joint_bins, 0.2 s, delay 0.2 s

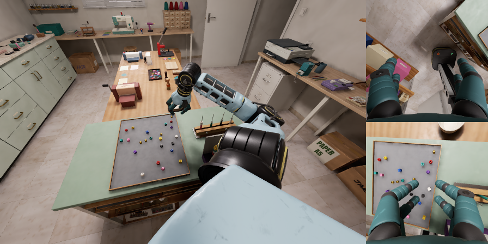R joints -20 62 34 121 -116 94 -41, 413 -453 194, 34 -5 -94, -56 -81 -16, 31, tips 19 -23 131, 19 24 131, -19 24 131, -19 -24 131. L joints 124 70 -97 109 -71 110 -49, 402 318 359, 0 0 -100, 0 -100 0, 112, tips 19 66 131, 19 -66 131, -19 -66 131, -19 66 131. Torso joints 738. Base. Head -54 46. Camera 99 -66 620, 40 -57 -72, -81 -58 0

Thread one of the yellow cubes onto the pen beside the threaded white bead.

167 126 78 124 120 121 137 71 128 128 128 128 128 128 128 128 128 128 128 128 128 128 128 128 128 129 128 255 128 128 128 128 128 128 128 128 128 128 128 128 127 128 128 128 128 128
